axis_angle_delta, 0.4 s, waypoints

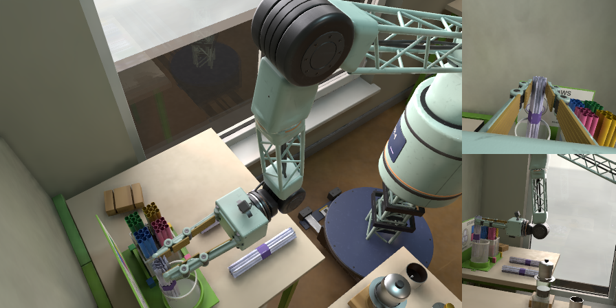R 723 596 1019, 70 72 1, 72 -70 0, 38. Base. Camera 517 858 1802, 13 -60 -79, -98 -20 -1

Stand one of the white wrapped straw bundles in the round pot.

position: -0.1 0.0 -4.1; rotation: -0.33 0.94 -0.07 0.6; gripper: 3.2
base: 0.0 0.0 0.0
